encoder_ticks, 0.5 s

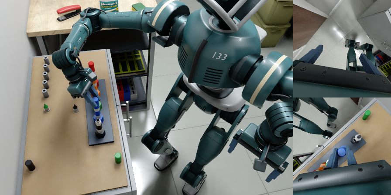R joints 70 60 -65 101 -73 93 -75, 417 -234 155, -20 39 -90, 89 46 0, 23. L joints -2 111 23 129 -61 92 -136, 298 320 277, 0 0 -100, 0 -100 0, 110. Torso joints 372. Base. Camera 751 322 939, -48 -43 -77, -70 71 4
2848,2726,1305,3202,1219,3106,1190,23,2031,3308,2308,3518,1357,3098,504,110,372,0,0,2048

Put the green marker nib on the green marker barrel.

2855,2726,1309,3199,1225,3118,1185,36,2031,3307,2308,3518,1356,3097,504,110,372,0,0,2048
